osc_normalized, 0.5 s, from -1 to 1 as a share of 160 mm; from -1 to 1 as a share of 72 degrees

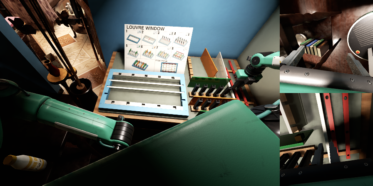R 325 -750 82, 0 0 -100, -49 -87 0, 16. L 298 65 90, 16 46 -87, -66 -61 -44, 110. Base. Head -24 55. Camera 120 -33 713, 52 -22 -83, -40 -92 0

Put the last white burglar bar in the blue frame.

[-0.004, -0.001, -0.065, 0.004, 0.001, -0.001, 0.72, 0.000, 0.000, 0.000, 0.000, 0.000, 0.000, -1.00, 0.000, 0.000, 0.000, 0.000, 0.000]
